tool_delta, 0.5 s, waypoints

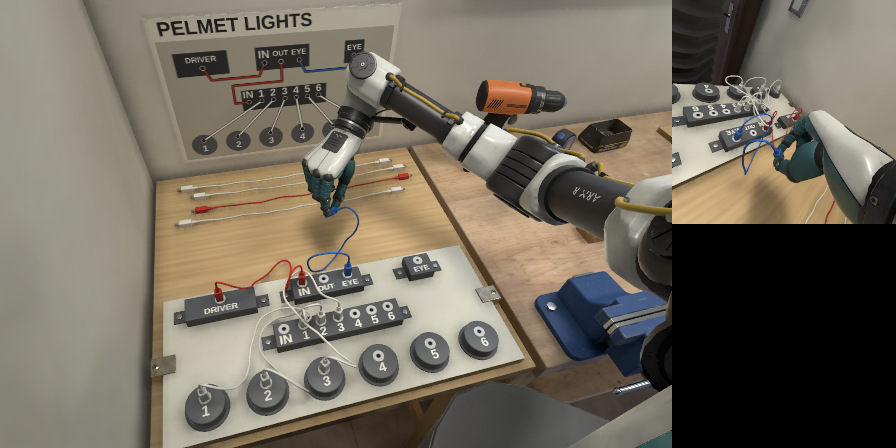R 14 552 533, -5 96 -27, -62 -24 -74, 1, tips 15 34 124, 17 56 125, 7 45 63, -10 43 56, -22 42 51. Base. Camera 677, 3 74 67, 100 -4 0

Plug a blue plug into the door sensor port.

R588453498499539522499t501508497i500493497m500500500r500500500l501500501 B500500500
